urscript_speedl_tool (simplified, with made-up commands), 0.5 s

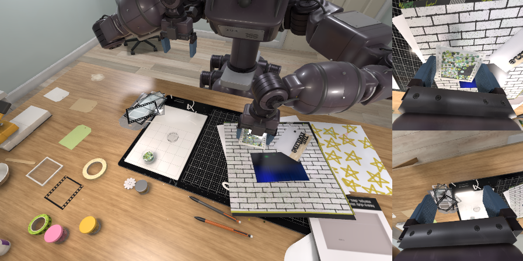R -71 337 651, 0 100 0, 93 0 -36, 94. L 166 462 347, 0 100 1, 96 0 -30, 80. Camera 1272, -3 78 62, 100 3 0

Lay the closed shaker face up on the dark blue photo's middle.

right: speedl(in_tool([0.000, 0.000, 0.000, 0.00, 0.00, 0.00]), a=5)
right: rq_move(0)
left: speedl(in_tool([-0.105, 0.143, -0.003, 0.00, -0.01, 0.00]), a=5)
left: rq_move(47)
